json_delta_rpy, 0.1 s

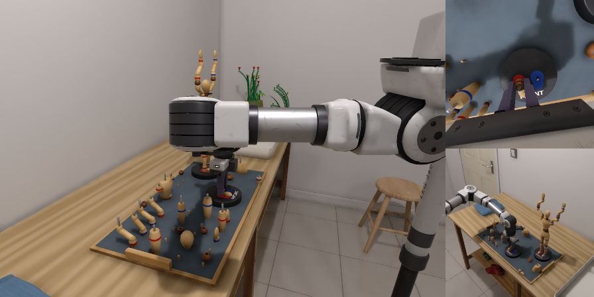R 654 -233 53, 1 0 -100, -1 -100 0, 18. Base. Camera 395 523 486, 30 -89 -34, -94 -33 1

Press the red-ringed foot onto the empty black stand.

{"arm": {"position": {"x": 0.0, "y": 0.8, "z": -3.0}, "grip": 0.00}}
